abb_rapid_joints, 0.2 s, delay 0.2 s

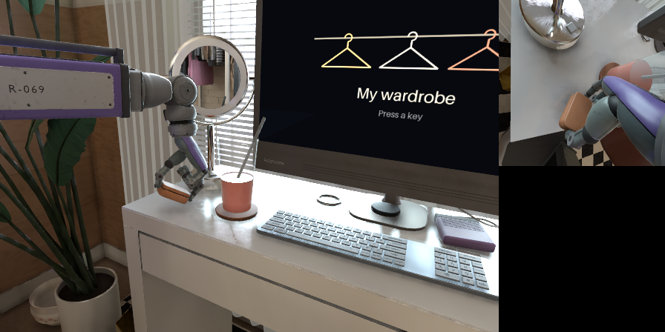R joints 61 86 11 -7 -86 23, 277 -411 49, -15 54 -83, 3 -84 -55, 40, tips 15 5 122, 15 87 118, 7 32 70, -8 28 64, -17 31 56. Torso joints 591. Camera -445 -394 335, 92 -25 -30, -26 -97 2
MoveAbsJ [60.6,86.5,10.5,-7.4,-85.8,23.4], vmax, fine, tool0;
g_MoveTo 39.9;
Set_thumb [14.8,4.6,122.2];
Set_index [14.8,86.8,118.0];
Set_middle [6.7,32.2,69.7];
Set_ring [-7.7,28.4,64.2];
Set_little [-16.7,30.9,56.0];
Set_torso [591.1];

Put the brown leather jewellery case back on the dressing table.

MoveAbsJ [60.0,86.2,10.2,-4.9,-78.6,13.5], vmax, fine, tool0;
g_MoveTo 25.0;
Set_thumb [15.1,17.3,121.9];
Set_index [15.5,75.2,117.3];
Set_middle [6.6,32.2,70.3];
Set_ring [-7.9,28.6,62.6];
Set_little [-16.3,30.9,56.7];
